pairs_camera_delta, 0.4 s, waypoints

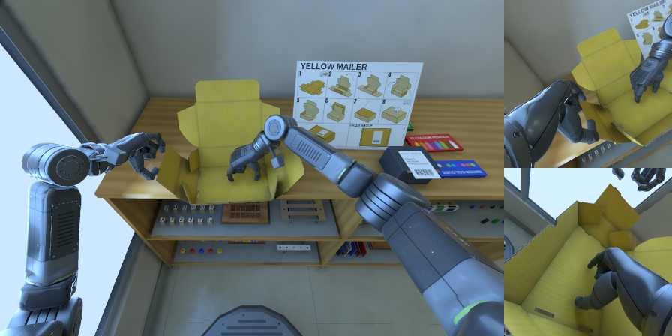R -29 35 705, -1 65 76, -100 3 -4, 46, tips 14 3 124, 15 85 126, 6 44 72, -10 41 64, -21 40 58. L -241 -15 571, 37 44 82, -9 89 -44, 27, tips 16 -18 106, 16 -76 108, 6 -44 75, -10 -40 66, -22 -40 59. Base. Head 0 47. Camera 571, 0 -66 -75

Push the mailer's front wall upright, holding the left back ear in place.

R: position x=+0 y=+8 z=+6 rotation rx=-0.7 ry=+1.1 rz=-0.2 grip=+1 thumb thumb_x=+2 thumb_y=+1 thumb_z=+0 index index_x=+0 index_y=+4 index_z=+0 middle middle_x=+0 middle_y=+0 middle_z=-1 ring ring_x=+0 ring_y=+0 ring_z=+0 little little_x=+0 little_y=+0 little_z=-1 | L: position x=+40 y=-8 z=+7 rotation rx=-10.0 ry=+2.1 rz=-13.1 grip=+1 thumb thumb_x=+0 thumb_y=+0 thumb_z=+0 index index_x=+0 index_y=+0 index_z=+0 middle middle_x=+0 middle_y=+0 middle_z=+0 ring ring_x=+1 ring_y=+0 ring_z=-1 little little_x=+1 little_y=+1 little_z=+0 | base forward=+0 left=+0 turn_left=+0.0
